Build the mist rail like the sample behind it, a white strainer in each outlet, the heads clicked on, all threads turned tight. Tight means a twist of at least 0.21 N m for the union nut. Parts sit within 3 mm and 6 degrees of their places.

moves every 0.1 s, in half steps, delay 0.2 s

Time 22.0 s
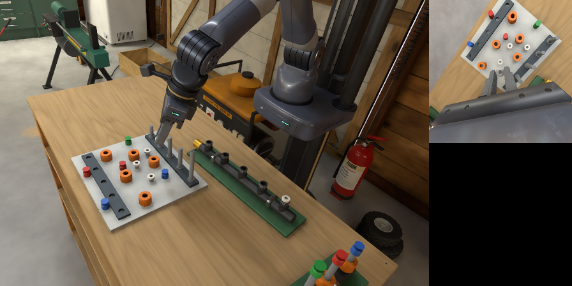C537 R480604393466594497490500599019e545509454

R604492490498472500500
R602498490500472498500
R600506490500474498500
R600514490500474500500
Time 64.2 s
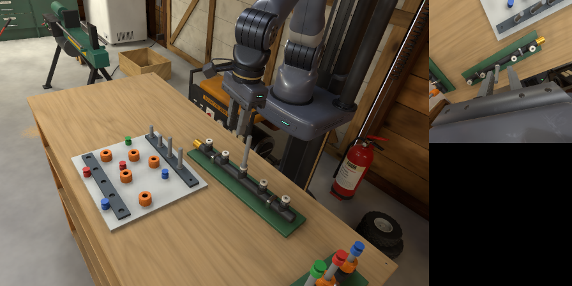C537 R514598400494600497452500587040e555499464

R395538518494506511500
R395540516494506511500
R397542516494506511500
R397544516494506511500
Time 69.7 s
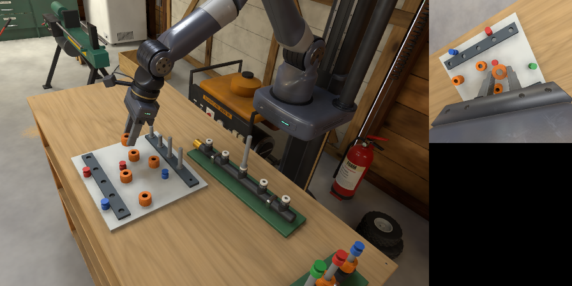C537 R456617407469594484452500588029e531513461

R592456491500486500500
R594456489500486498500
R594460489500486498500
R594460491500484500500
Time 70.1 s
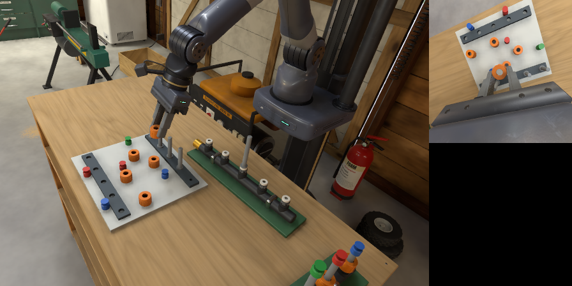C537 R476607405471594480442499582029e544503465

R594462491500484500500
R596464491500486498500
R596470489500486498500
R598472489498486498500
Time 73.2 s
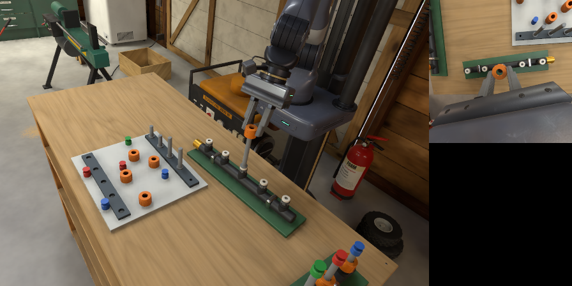C537 R530599398478594474422500563029e569492475

R502520502
R502510502
hold
hold
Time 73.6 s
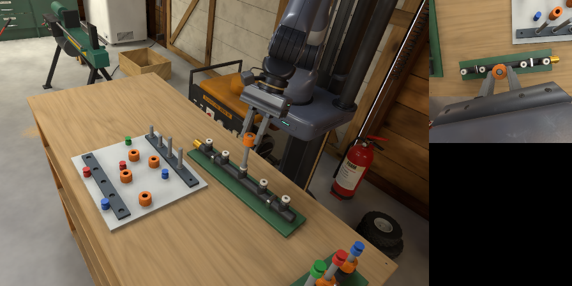C537 R530604398478594474422500563029e568493472

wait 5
R498524502
R498548500
R500558500
R500554502
R499554504
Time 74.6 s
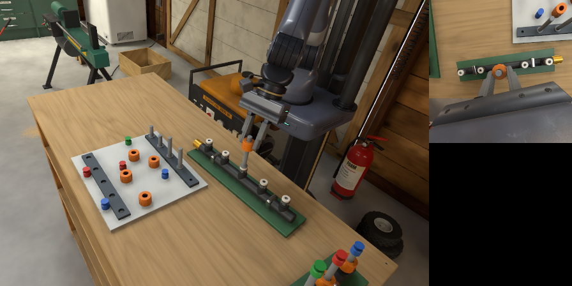C537 R530611398478594474422500563029e565496466

R499552504
R502536502
R500518502
R500510502
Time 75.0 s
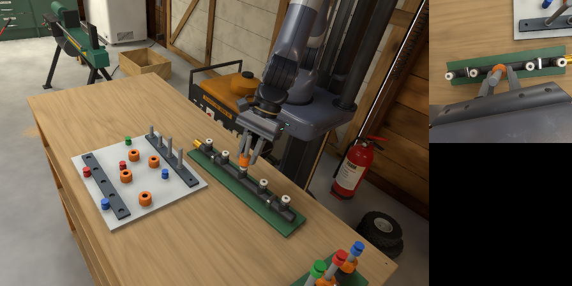C537 R530623398478594474422500563029e562500459

R500510502
R502508502
hold
hold
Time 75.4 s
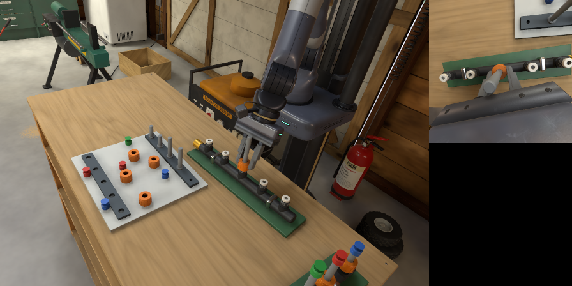C537 R530624398478594473422500563029e562500458

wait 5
R502502502
R502498500
R502496500
R500498502
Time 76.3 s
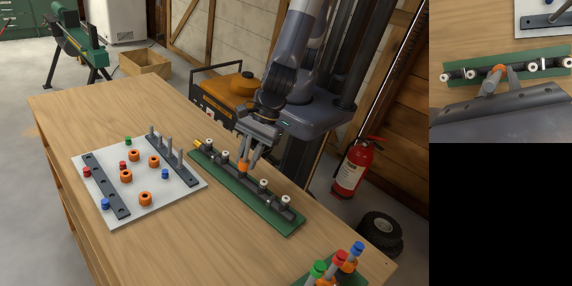C537 R530624398478594473422500563029e562500458

R500504502
R500508502
hold
R500504502
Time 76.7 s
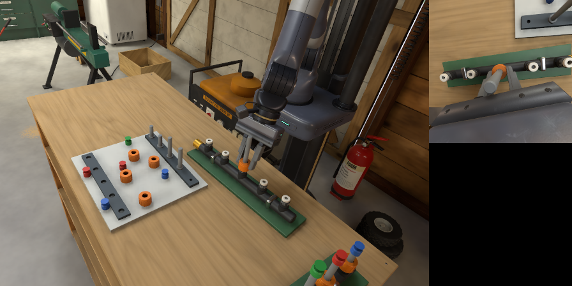C537 R530625398478594474422500563029e562500458

hold
hold
R500504502500528500500
R500504500500554500500
R500502500498564500500
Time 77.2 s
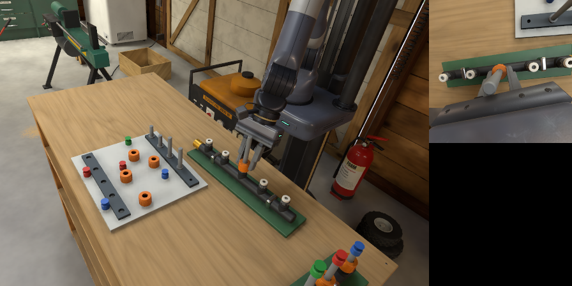C537 R530625398476594475427499569029e562501457

R500504500498578500500
R500504500500598500500
R498502500500608500500
R498502500500610500500
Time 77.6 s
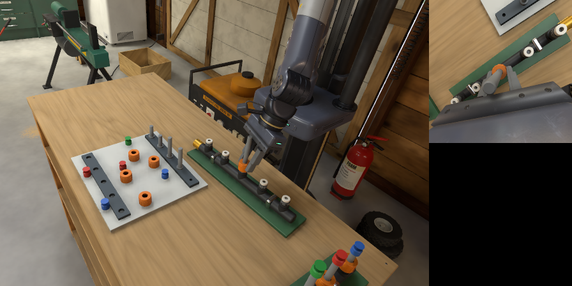C537 R530625397466594493479500598029e565503452

R498502500500612502500
R498502500500612502500
R496502499500612502500
R496502499500612502500
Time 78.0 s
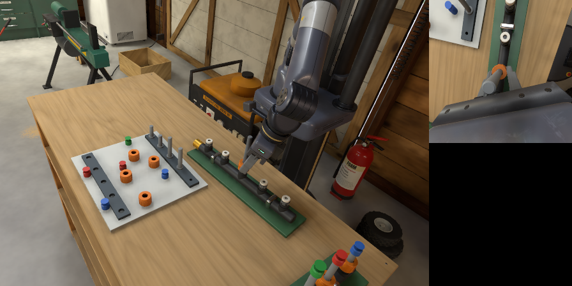C537 R530625397472594520558500581029e563510443

R496502501500612502500
R496502501500612502500
R496502501500612502500
R496502501500612502500
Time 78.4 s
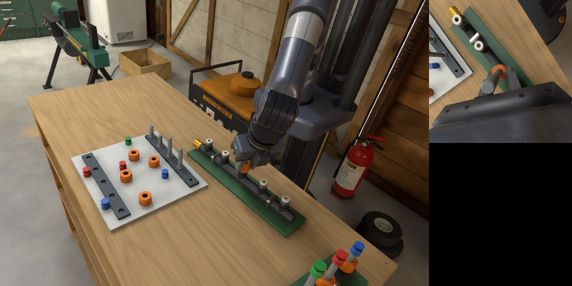C537 R530625397496594534599500512029e556517438

R497502504500610502500
R497502504502612502500
R497502504502612502500
R497502504502614502500
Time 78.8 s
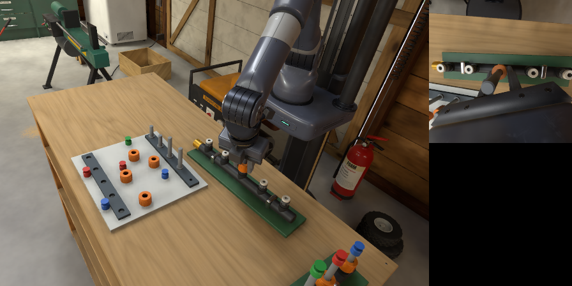C537 R529625397523594526576499434029e547519441

R499502504502614502500
R499502504502612502500
R501502504504612501500
R501502504504612501500
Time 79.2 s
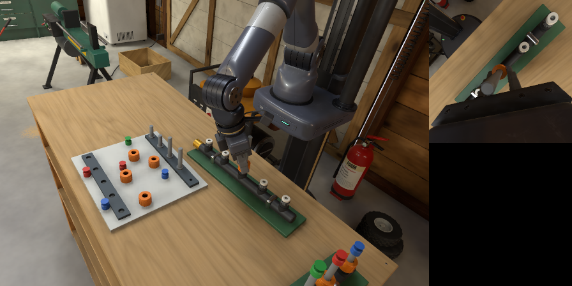C537 R529625397535594500501499400029e544513449

R501502504504612501500
R501502504504610501500
R503502505504612501500
R504504503502610498500
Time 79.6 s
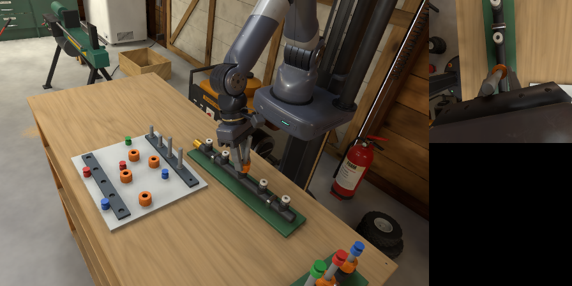C537 R529625398523594474426499432029e547506457

R504502503502598498500
R502502502502582498500
R502502502502570498500
R502502502502554498500
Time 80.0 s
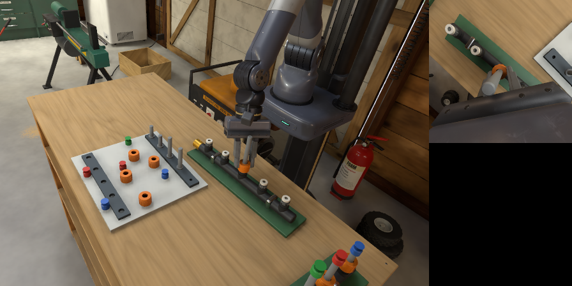C537 R529625398500594465400500500029e555501460

R502502502500528498500
hold
hold
R500502502500500498510
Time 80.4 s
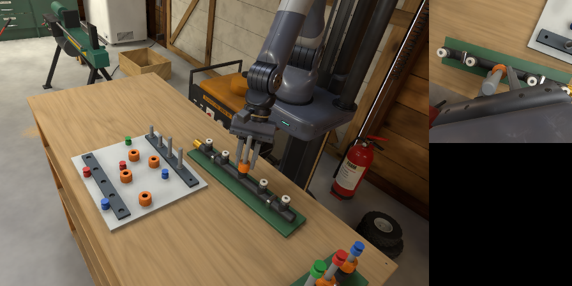C537 R530625398491594466403500525029e557501459

R500502502500500498508
R500500500
hold
R502498502500498500500
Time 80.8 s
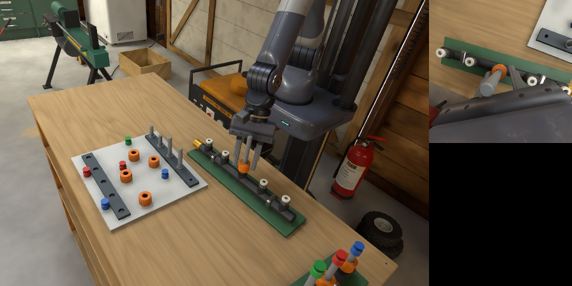C537 R530626398491594466403500526037e557501459

R500498502500476500500
R500498502500450500500
R498500502500436500500
R498498500500422500500
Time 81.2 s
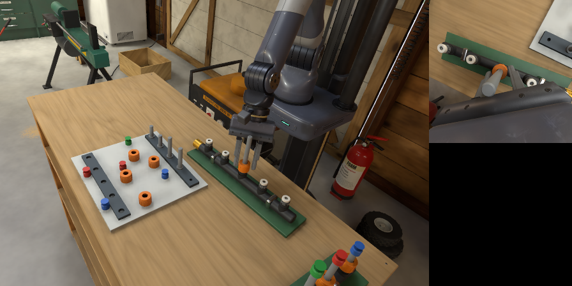C537 R530626398497594466400500508037e555501460

R498498500500406498500
R498498500500394498500
R498498502498388500500
R500498502498386500500
